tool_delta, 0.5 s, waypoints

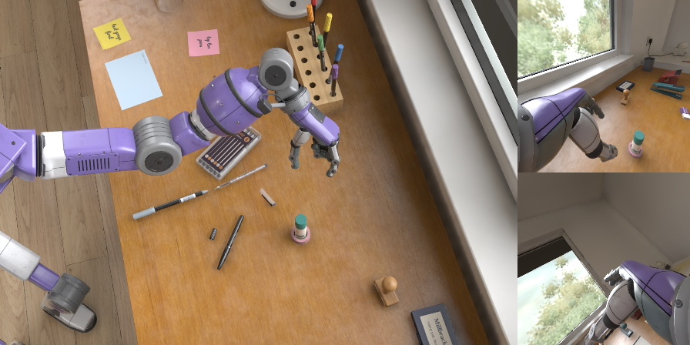R -384 1210 156, 73 1 69, 63 -42 -66, 96, tips 15 -12 123, 21 106 124, 4 106 125, -13 107 122. L 57 1331 647, -13 88 -45, -96 0 28, 37, tips 15 -11 125, 15 -83 125, 6 -44 74, -10 -41 66. Camera 1500, -4 90 43, 100 4 0

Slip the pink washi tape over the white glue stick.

done
